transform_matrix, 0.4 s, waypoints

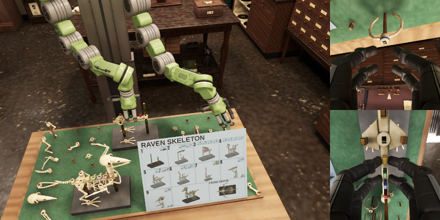R 524 105 165, 0 0 -100, -100 1 0, 6, tips 18 -11 146, 18 11 146, -18 11 146, -18 -11 146. L 597 564 131, 16 52 -84, -95 31 0, 24, tips 18 20 147, 18 -20 147, -18 -20 147, -18 20 146. Base. Camera 1360 179 979, -72 8 -69, 14 99 -4
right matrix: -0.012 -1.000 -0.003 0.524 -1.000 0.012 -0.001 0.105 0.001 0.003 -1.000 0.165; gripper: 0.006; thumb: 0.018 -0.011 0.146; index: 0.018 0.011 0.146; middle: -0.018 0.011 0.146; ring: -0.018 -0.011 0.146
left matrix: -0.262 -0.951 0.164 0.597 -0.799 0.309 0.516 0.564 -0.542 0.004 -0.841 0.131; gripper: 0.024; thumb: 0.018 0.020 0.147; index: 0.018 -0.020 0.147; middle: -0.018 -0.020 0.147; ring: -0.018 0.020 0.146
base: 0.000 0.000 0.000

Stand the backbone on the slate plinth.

right matrix: -0.012 -1.000 0.000 0.523 -1.000 0.012 -0.001 0.105 0.001 0.000 -1.000 0.160; gripper: 0.000; thumb: 0.018 0.007 0.137; index: 0.018 -0.016 0.131; middle: -0.018 -0.016 0.131; ring: -0.018 0.016 0.132
left matrix: -0.262 -0.951 0.164 0.597 -0.799 0.309 0.515 0.565 -0.541 0.004 -0.841 0.131; index: 0.018 -0.021 0.147; middle: -0.018 -0.021 0.147
